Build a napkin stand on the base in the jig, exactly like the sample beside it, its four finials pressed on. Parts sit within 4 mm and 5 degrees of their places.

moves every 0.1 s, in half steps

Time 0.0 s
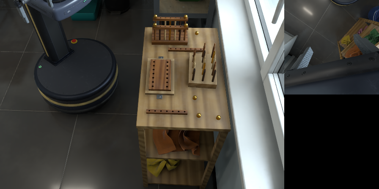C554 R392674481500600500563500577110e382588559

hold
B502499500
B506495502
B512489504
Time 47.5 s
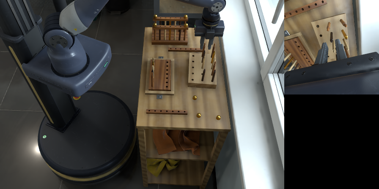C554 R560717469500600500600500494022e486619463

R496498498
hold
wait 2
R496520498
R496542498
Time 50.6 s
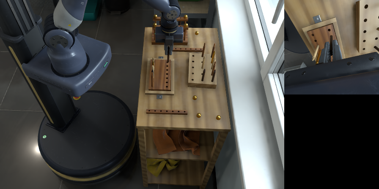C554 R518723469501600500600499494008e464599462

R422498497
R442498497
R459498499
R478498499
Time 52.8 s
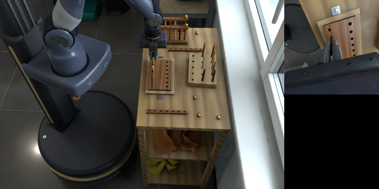C554 R504730468500600500600500494008e462598462

R499510497
R499520497500500500514
R498514499
R498504499
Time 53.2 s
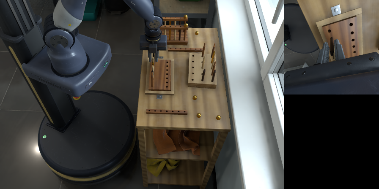C554 R504732468500600500600500494021e465600463

hold
R498498499
R498492499
R498484499
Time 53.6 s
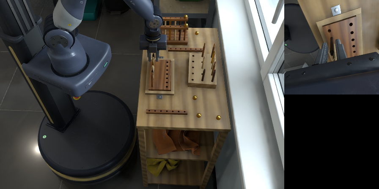C554 R504732468500600500600500494022e464599463

R500466500
R500446500
R501430498
R506424501
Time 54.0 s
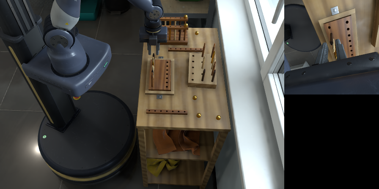C554 R504720468500600500600500494022e456595461

R531428505
R555442510
R576468513
R588494514
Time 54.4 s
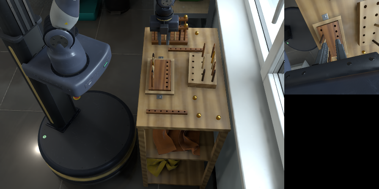C554 R517709470500600500600500494022e454594461

R594506515
R594508515
R592506516
R590506515
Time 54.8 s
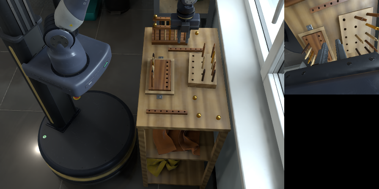C554 R538711474500600500600500494022e469603464

R592506516
R590508515
R577512514
R561516510
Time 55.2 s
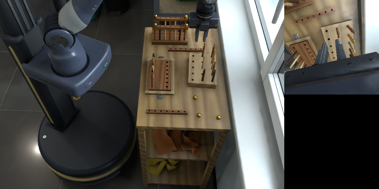C554 R556713477500600500600500494022e482614466

R539520507
R521520503
R506510501
R500502500
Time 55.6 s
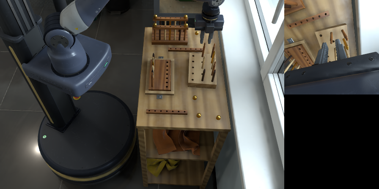C554 R561717478500600500600500494022e487620467

hold
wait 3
R496496498
hold
hold
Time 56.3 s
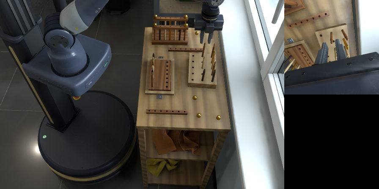C554 R561717478500600500600500494022e486620467

R497498501
hold
R498502499
R498520499
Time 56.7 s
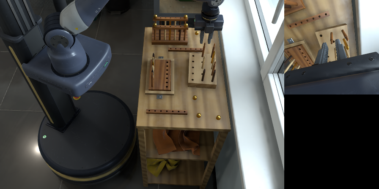C554 R561717478500600500600500494022e487620467

R498542499
R496556498
R496554498
R498542499
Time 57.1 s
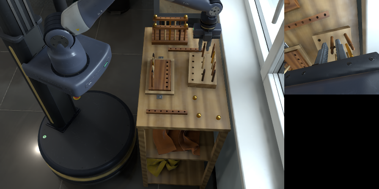C554 R560729478500600500600500494022e490625468

R498524499
R498510499
hold
hold
R498498499500500500478
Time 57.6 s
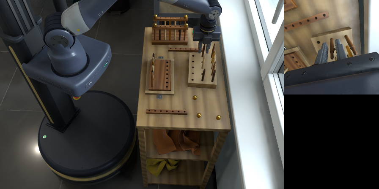C554 R561731478500600500600500494022e491626468

hold
hold
hold
hold
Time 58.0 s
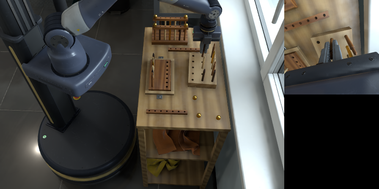C554 R561731478500600500600500494008e491627468

R498494499
R498486499
R498462499
R491444500
